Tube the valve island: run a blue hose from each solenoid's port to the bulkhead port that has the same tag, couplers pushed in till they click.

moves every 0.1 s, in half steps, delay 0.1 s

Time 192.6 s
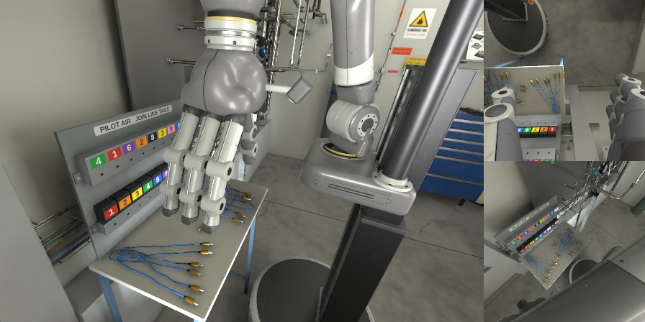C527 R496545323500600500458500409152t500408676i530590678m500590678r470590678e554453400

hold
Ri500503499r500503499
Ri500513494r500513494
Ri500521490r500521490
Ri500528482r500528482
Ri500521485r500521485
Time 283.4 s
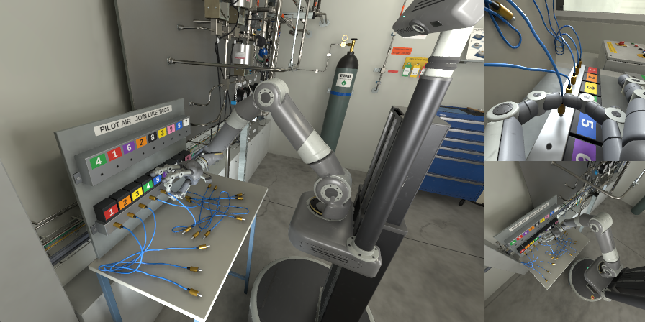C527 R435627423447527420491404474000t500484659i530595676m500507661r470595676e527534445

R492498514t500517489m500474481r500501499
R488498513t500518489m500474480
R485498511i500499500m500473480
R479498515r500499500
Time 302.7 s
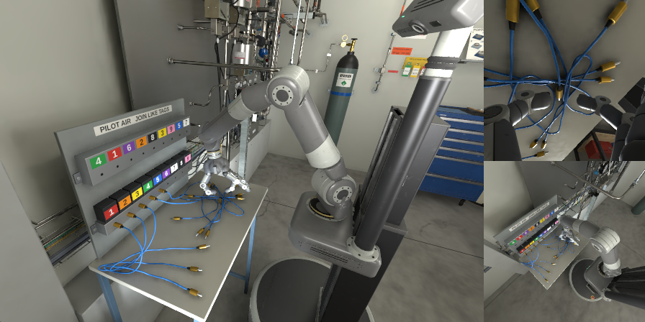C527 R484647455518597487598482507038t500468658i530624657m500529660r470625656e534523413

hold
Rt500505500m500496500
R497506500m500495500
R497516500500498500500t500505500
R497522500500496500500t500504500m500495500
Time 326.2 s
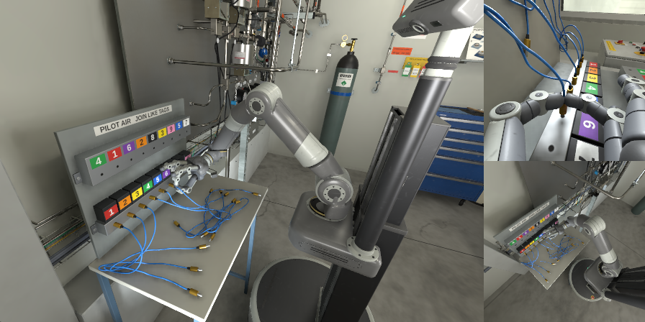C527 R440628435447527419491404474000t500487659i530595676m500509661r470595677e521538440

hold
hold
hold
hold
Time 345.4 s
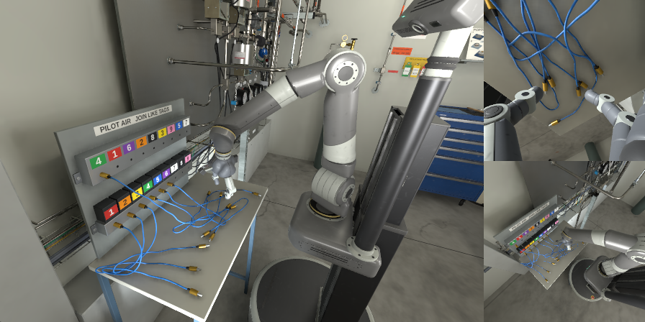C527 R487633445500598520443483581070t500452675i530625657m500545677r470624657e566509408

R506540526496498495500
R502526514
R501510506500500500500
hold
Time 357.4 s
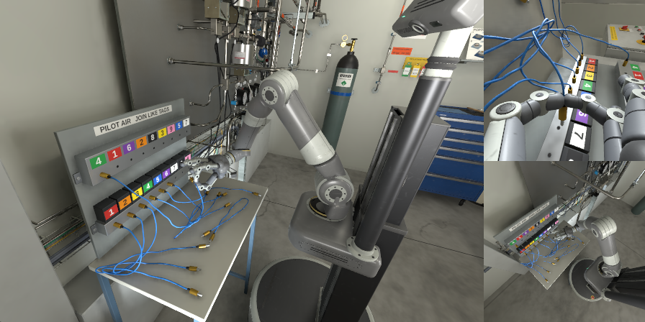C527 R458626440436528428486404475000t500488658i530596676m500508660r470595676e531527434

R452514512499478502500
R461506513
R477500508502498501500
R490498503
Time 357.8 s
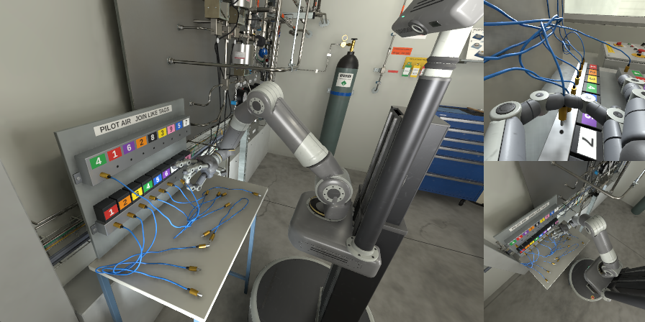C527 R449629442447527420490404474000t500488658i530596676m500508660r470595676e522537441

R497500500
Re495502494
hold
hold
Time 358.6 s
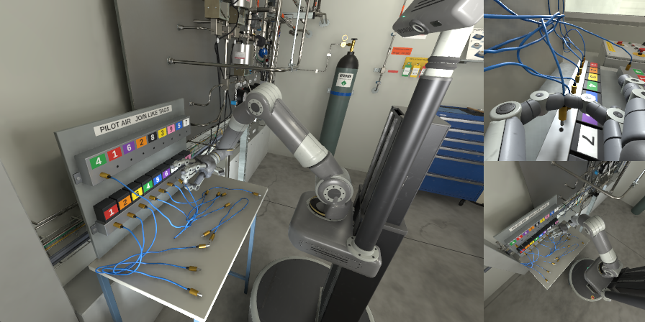C527 R446629442447527420491404474000t500488658i530596676m500508660r470595676e520538441

R483500503
R489500502
R492502501
R493500502t500507496i500499500m500488493r500499500
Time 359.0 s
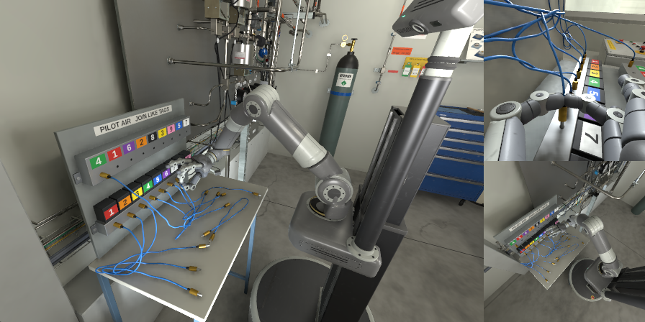C527 R442629443447527420491404474000t500488658i530596676m500508660r470595676e519540441

R496498505t500508495m500486492
R500498507t500509495m500485491
R503498510
R505496514
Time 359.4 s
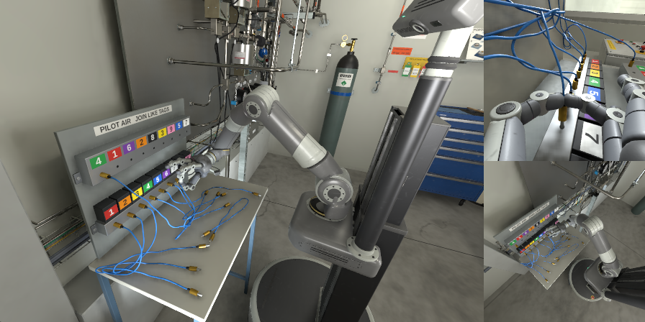C527 R442629443447527420491404474000t500488658i530594676m500508661r470594676e519540442

R505494516
R506494519
R504494518
R501494518
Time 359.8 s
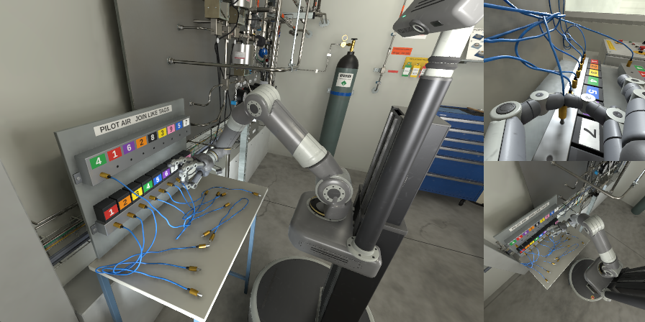C527 R444628445447527420491404474000t500488659i530594676m500508661r470594676e520540443

R501494518
R500496517
R498496516
hold
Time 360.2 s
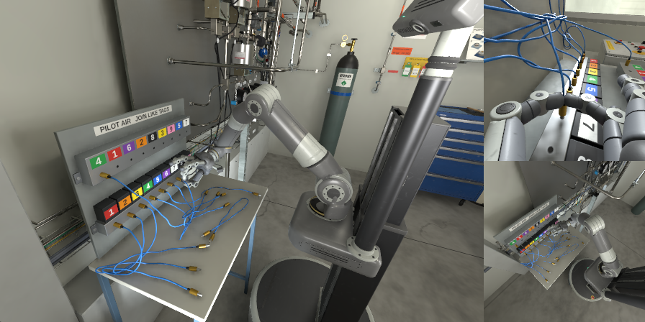C527 R445628447447527420491404474000t500488659i530594676m500509661r470594676e520540444

hold
R495498506
hold
R496498509t500512492i500501500m500482488r500501499
R493498512t500517489m500475482r500502499
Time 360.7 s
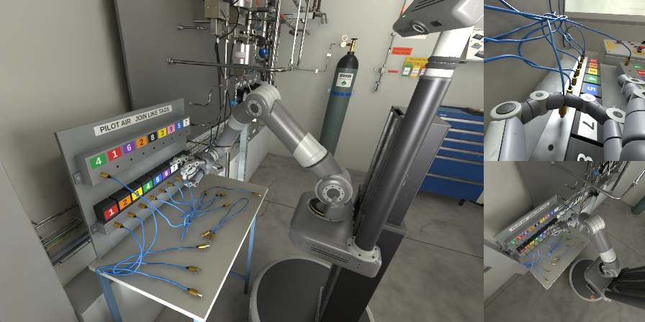C527 R445627448447527419491404474000t500488659i530594676m500508661r470594676e520540444

R489496515t500517488m500474480r500501500
R486498512
R485498511t500517488i500499500m500473480
R476498512
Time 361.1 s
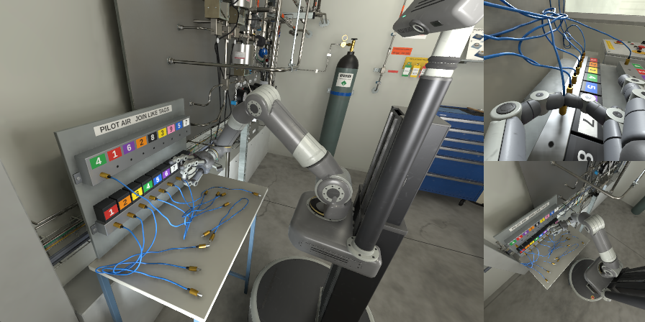C527 R445627448448527419491404474000t500488659i530596676m500509661r470596676e520540445

R469496515
R471496516
R478496513
R487498511
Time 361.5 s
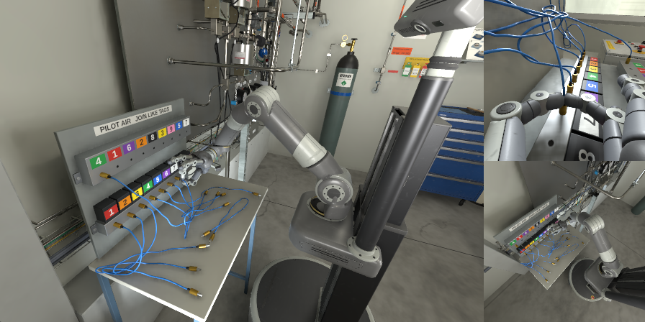C527 R443627449448527419490404474000t500488659i530594676m500509661r470595676e519542446

R496496509
R500496507
R501498506
R501498506
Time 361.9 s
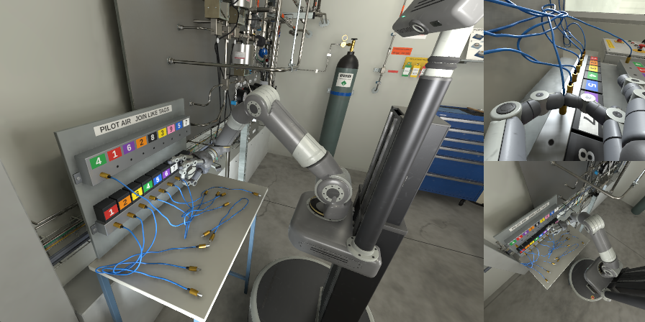C527 R443627449447527419491404474000t500488659i530594676m500508661r470595676e520541446

hold
R501498506
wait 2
R500498503t500510492i500508496m500483487r500507496e496502495
Rt500496497i500520489m500502495r500517491
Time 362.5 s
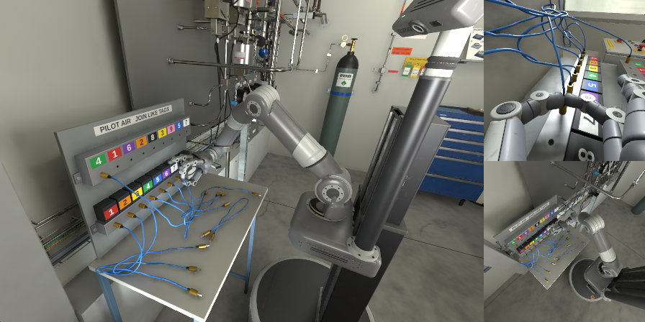C527 R443627449447527420491404474000t500488659i530596676m500508661r470596676e520541445

R499500502t500486499i500519489m500516498r500522486
R502498504t500483500i500520487m500518499r500520486
R515494511i500515489m500517501r500514489
R527490520504500498500t500493500m500508501r500510492
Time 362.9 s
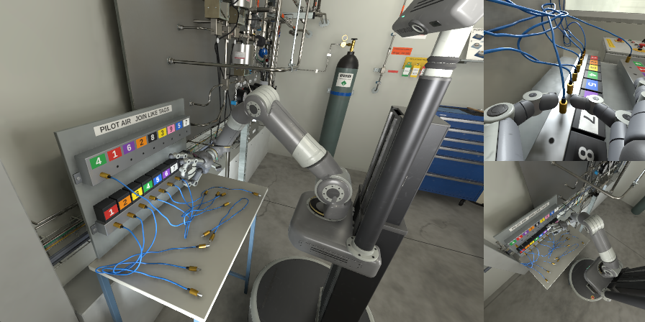C527 R444627450447527420491404474022t500476658i530617663m500522659r470617663e520541445

R549482528515498493500m500502501
R569476528525498489500i500502498
R580472519537498483500
R583474509542500476500e555432409
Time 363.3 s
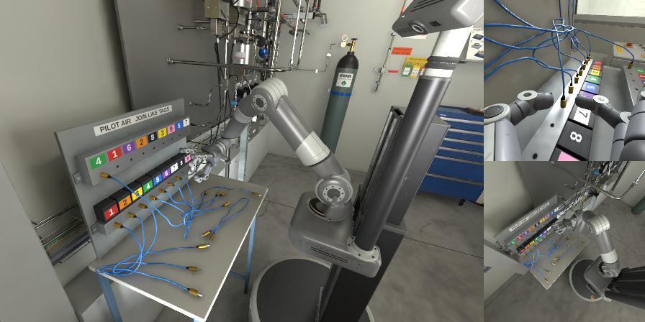C527 R456623456449541424485409461031t500472657i530623659m500526660r470625657e525534442

R579480501536512467500i500503497e562436404
R572488496526524462500i500503497
R562494496512532459500
R552500496500536460500
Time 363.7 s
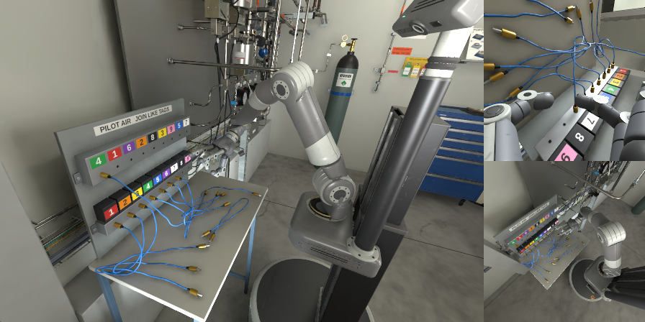C527 R474620456455570444454429447031t500472658i530622659m500526660r470625657e542518421

R545506496496540462500
R541510498494542464500
R539514501496542468500
R536520504499542467500e532488474
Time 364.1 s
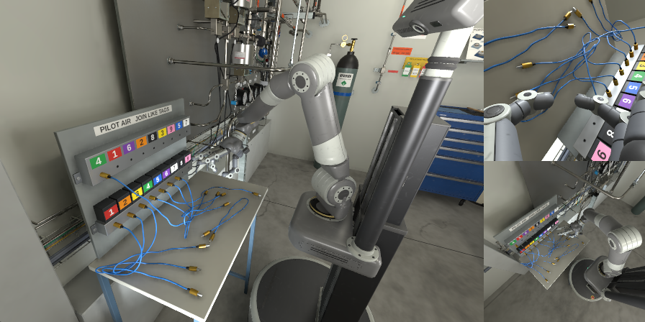C527 R484623456459579455423444471031t500472658i530622659m500526660r470625657e553513416

R532528506506542465500e522492467
R526534509513540465500e511496461
R516536509516540467500e495506449
R504538508521540468500e475518432
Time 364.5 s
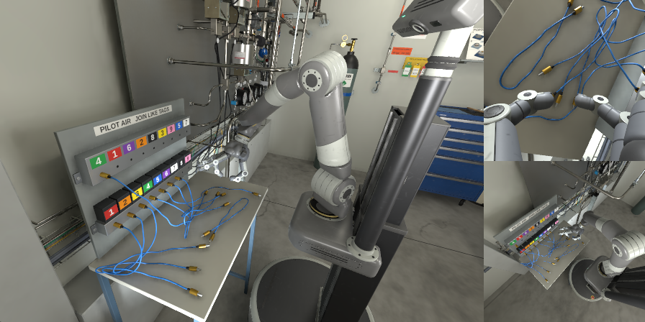C527 R490629458468590470407464493031t500472658i530622659m500526660r470625657e555512410

R488538503526540472500e459530413
R473536500531538475500
R458536496533536479500
R445536494535534483500
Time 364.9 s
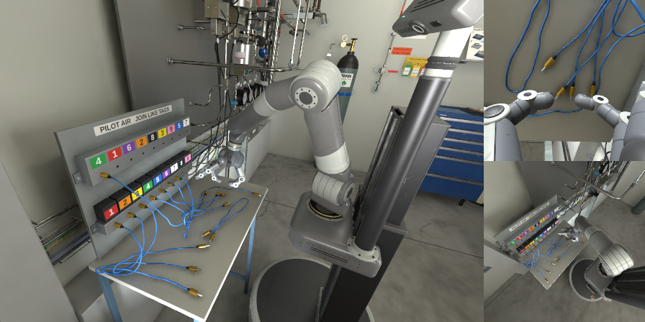C527 R487637459482598496403483517031t500472658i530622659m500526660r470625657e547518393

R438536500528526486500
R438536504520516490500
R450530508511508495500
R465520507503504500500
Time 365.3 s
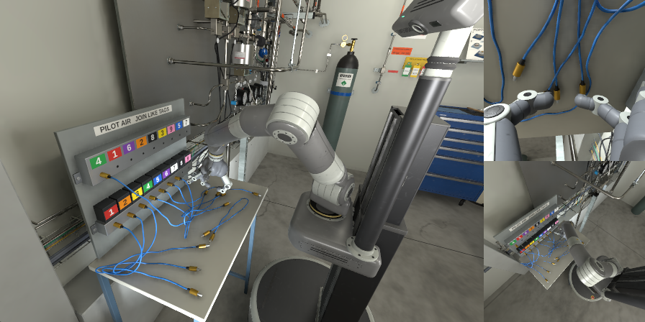C527 R474645460493598516406488532031t500472658i530622659m500526660r470625657e532535375

R482508504
hold
hold
hold
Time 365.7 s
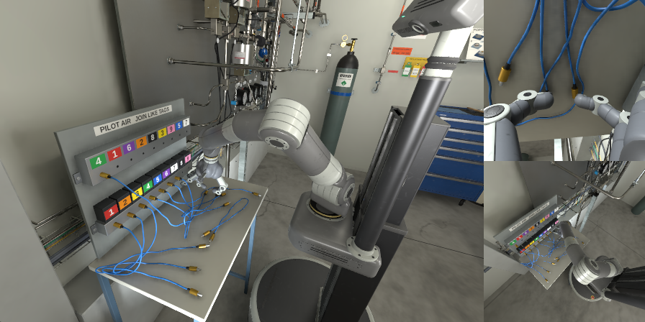C527 R470647461493598517406488533031t500472658i530622659m500526660r470625657e527539376

R489510505t500504500i500503498m500495500
R479520509t500505501
R472526512m500495500
R473524510t500504500m500495500
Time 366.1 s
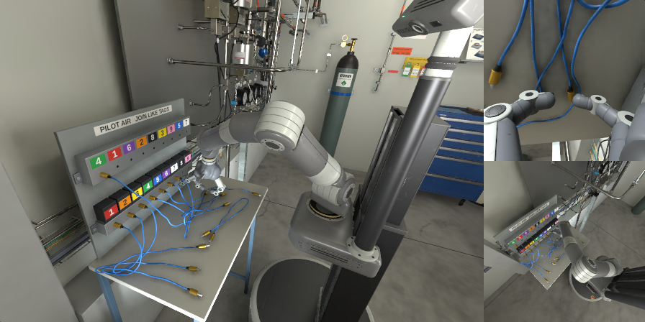C527 R467650462493598517406488533024t500475658i530624658m500522660r470625657e525541377

R484524505t500503500m500495500
R496524502t500503500m500495500
R502518501t500503500m500495500
R500510500t500504500m500495500
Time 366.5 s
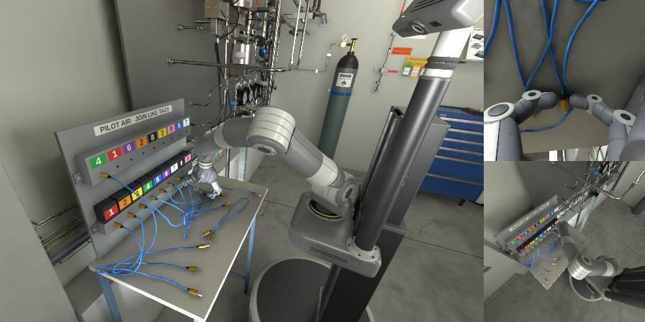C527 R464655463493598517406488533015t500478658i530625657m500517660r470625657e520545379

R500504500t500504500m500495500
Rt500505499m500495499
Rt500505499m500495499
Rt500505499m500495500
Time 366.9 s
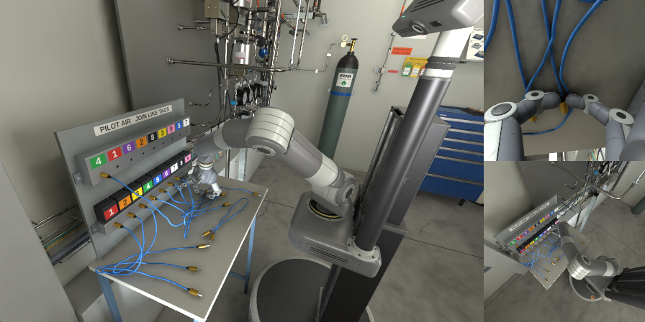C527 R464656463493598517406488533005t500483658i530625657m500511660r470625657e520545379

Rt500501499m500497499
Rt500505497i500495504m500491495r500495504
R500498500t500509495i500493506m500486492r500493506
R501492498t500510495i500493506m500485491r500493506
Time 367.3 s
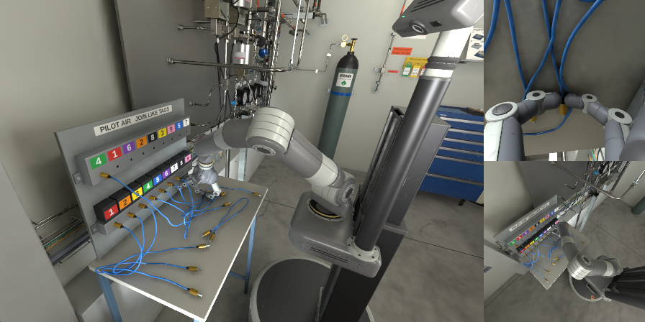C527 R464656463493598517406488533000t500484658i530623658m500508659r470623658e520545379

R507484498i500492506r500492506
R515478496i500492506m500487492r500492506
R526474492i500492506r500492506
R531472488t500508495i500492505r500492505
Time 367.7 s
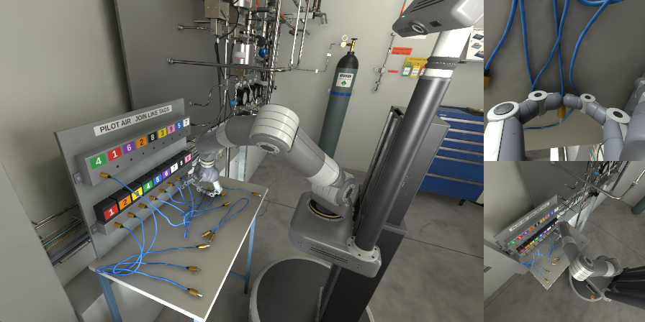C527 R467651462493598517406488533000t500486657i530612667m500508660r470612667e524542377

R520482493i500492505r500492505
R507494498i500492505r500492505
Ri500492505m500486492r500492505
R500500500i500492504r500492504
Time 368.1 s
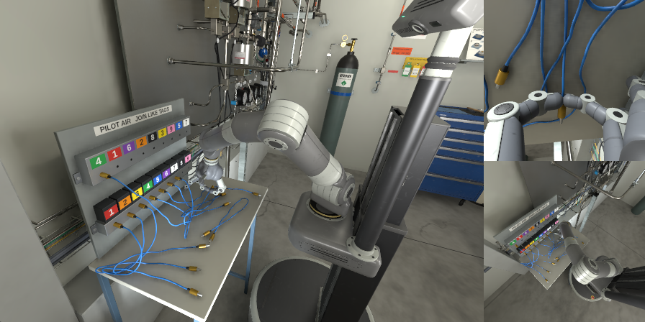C527 R470649461493598517406488533000t500486657i530604672m500508660r470604672e527540376

hold
R502498501
R511484508t500509495i500496501r500496501
R523468517500498503500
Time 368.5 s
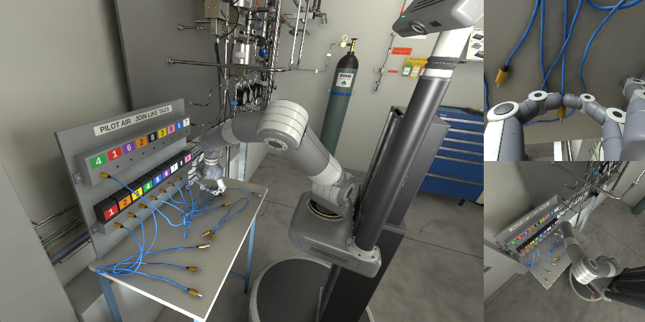C527 R470648461493598517406488533000t500486658i530597675m500507660r470597675e527540376

R534448525498490506500
R543432529493482510500
R538430523485472514500
R529440511478460516500e573420586
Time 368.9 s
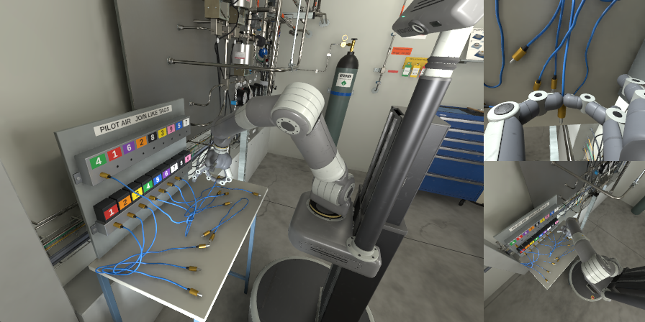C527 R478636466485598512404483524000t500486658i530594676m500507660r470594676e535531380

R514456501477456518500e565432597
R503470492475458521500e547452594
R492484484471462526500e518476577
R486494482470464530500e485500558
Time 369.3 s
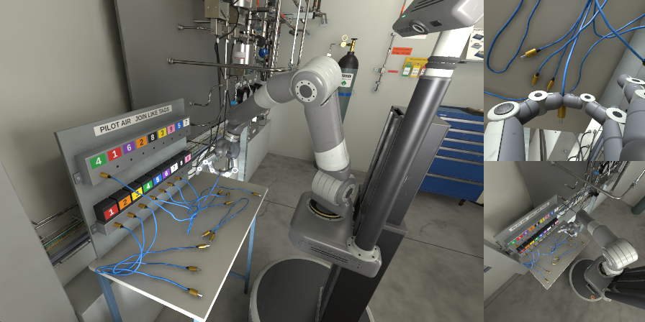C527 R480627465470594487405469496000t500486658i530594676m500507660r470594676e549516399

R480502483475466534500e471508553
R476506482480466537500e469510556
R476504482486464539500
R473506483490464540500
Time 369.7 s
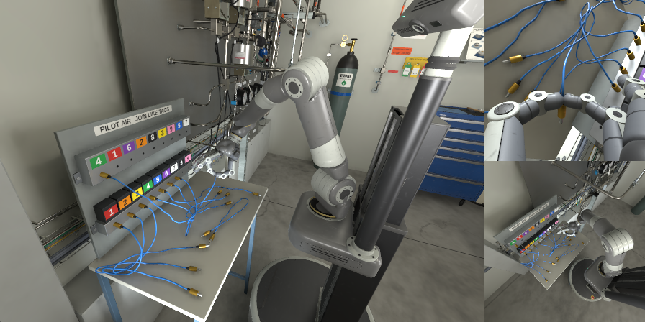C527 R475627460454580462420444479000t500486658i530594676m500507660r470594676e545516412

R473506483493464540500
R472506484494464542500
R471506486491466543500
R469506488486470542500
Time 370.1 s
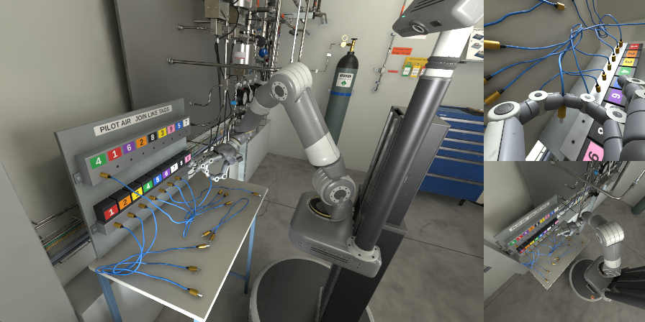C527 R469627456445562444450422463000t500486658i530594676m500507660r470594676e537521423

R465506490483472540500
R459506492480474535500
R451508499477478528500
R449506502479484519500
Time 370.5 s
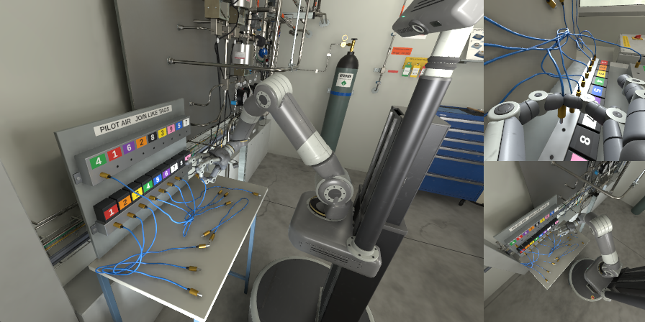C527 R461627454444538426482408467000t500486658i530594676m500507660r470594676e528531438

R456504505486492509500
R468502506494496505500e481528519
R482502504
hold
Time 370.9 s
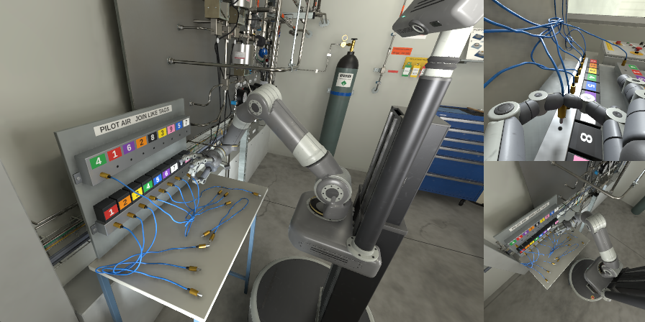C527 R452628455447527419491404474000t500486658i530594676m500507660r470594676e522540448

hold
R500498500500502500500
hold
R495500504
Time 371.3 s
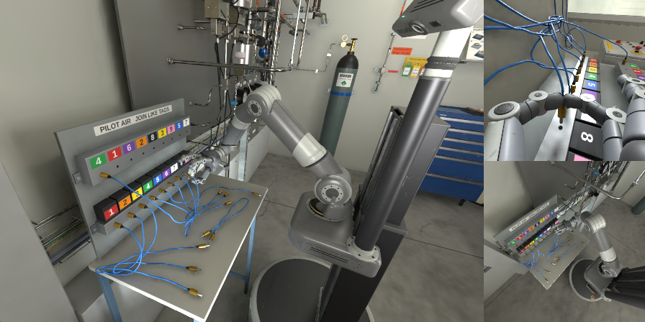C527 R452628455447527420491404474000t500486658i530594676m500507660r470594676e522540448

R487500508
R482500507
R485500504
R489500502
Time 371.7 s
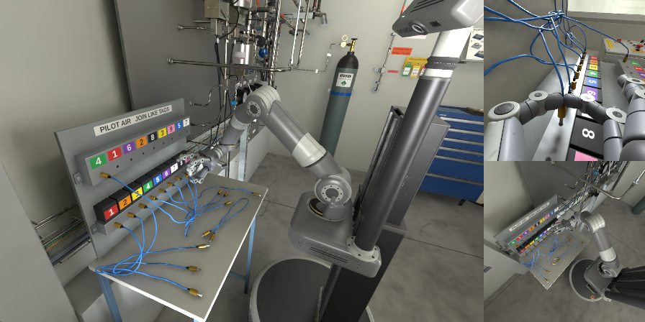C527 R449628456447527420490404474000t500486658i530594676m500507660r470594676e521541449

R492500501500502500500
R495500504
R500498507
R503496512
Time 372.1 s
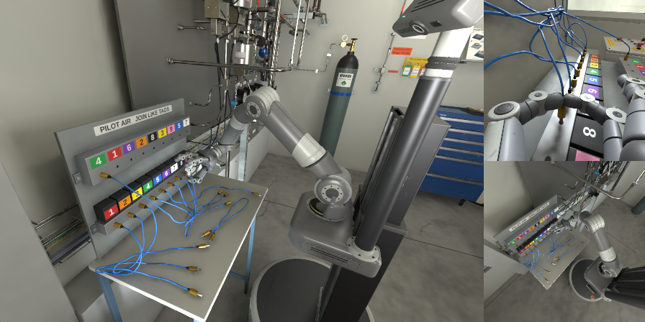C527 R448628457446527420490404474000t500486658i530594676m500507660r470594676e520542449

R504496515
R504496515
R503494517
R501494516
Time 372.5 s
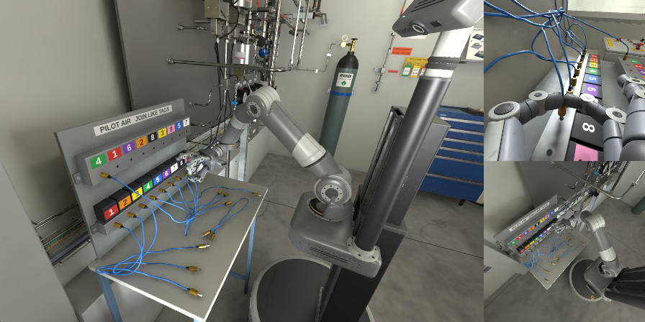C527 R449627459446527420490404474000t500486658i530594676m500508661r470594676e521542451

R499496512t500510494m500485490
hold
hold
R495498511t500514491i500502500m500478485r500502500
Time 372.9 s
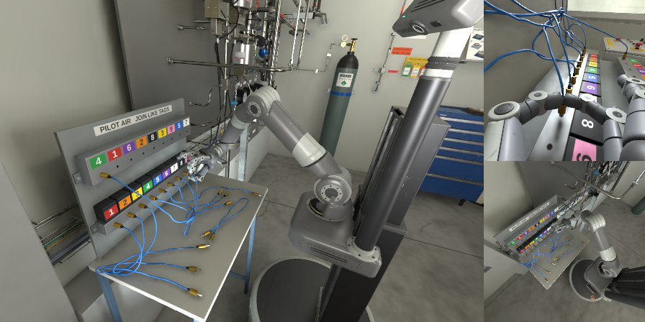C527 R449627460447527420490404474000t500486659i530594676m500508661r470594676e521542451

R492498514t500517489m500475481
R489498515i500501500m500474481r500501500
R486498512r500499500
R479498512t500518488i500499500m500473480
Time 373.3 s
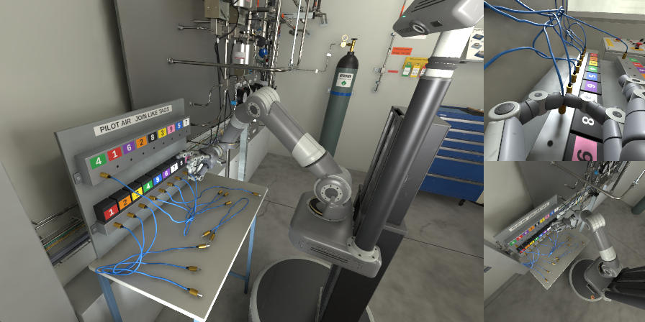C527 R448627461447527420490404474000t500486659i530596676m500508661r470596676e521543452

R472498514
R476498512
R480498510499504502500
R490498507
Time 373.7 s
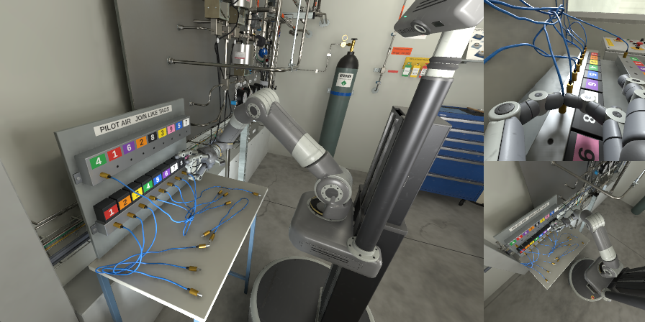C527 R447627461448527419490404474000t500486659i530595676m500508661r470595676e521544453

R498498506
R504498505
R506498505
hold
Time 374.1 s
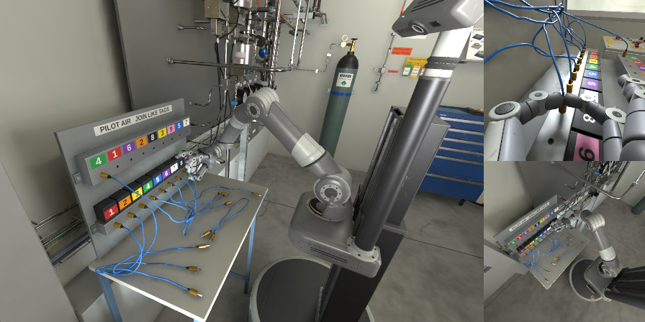C527 R447627462446526420490404475000t500486659i530595676m500508662r470595676e521543453

R505498504
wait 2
R503498502t500515489i500502499m500476482r500503499
R500500500t500503495i500513494m500493491r500512494
Rt500488499i500522487m500514497r500522487
R503498502t500482499i500521487m500521499r500521487
